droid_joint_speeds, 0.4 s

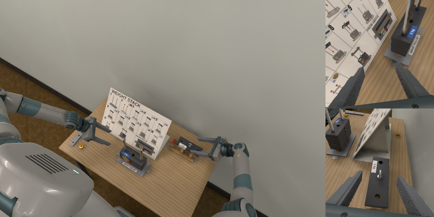R joints 49 30 -60 50 -68 68 -94, 684 -172 914, -1 77 -64, 100 1 0, 81. L joints 42 66 -93 107 -130 16 1, 470 290 864, 36 -50 -79, -82 -58 0, 72. Torso joints 922. Base. Camera 81 -188 2047, 52 22 -83, 51 -85 9

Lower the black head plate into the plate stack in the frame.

[-0.02, -0.20, -0.03, -0.27, -0.04, -0.05, -0.16, 0.37, 0.00, 0.00, 0.00, 0.00, 0.00, 0.00, 0.00, 0.44, 0.000, 0.000, 0.000, 0.000]
